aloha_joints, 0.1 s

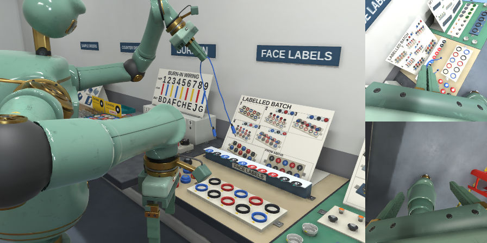R joints 60 98 -59 143 -122 98 -132, 284 -369 157, -1 0 -100, -54 -84 0, 110. L joints 98 16 -42 94 109 -141 57, 576 80 461, 64 -21 -74, -67 -63 -40, 2. Torso joints 305. Base. Camera 135 -878 528, 34 90 -28, 93 -36 -1
[1.703, 0.272, -0.729, 1.639, 1.905, -2.461, 0.991, 0.02, 1.045, 1.717, -1.024, 2.488, -2.127, 1.714, -2.300, 1.00, 0.305, 0.000, 0.000, 0.000]

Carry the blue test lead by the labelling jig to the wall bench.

[1.703, 0.273, -0.729, 1.641, 1.906, -2.461, 0.992, 0.00, 1.045, 1.718, -1.024, 2.489, -2.127, 1.714, -2.299, 1.00, 0.305, -0.016, 0.048, 0.000]
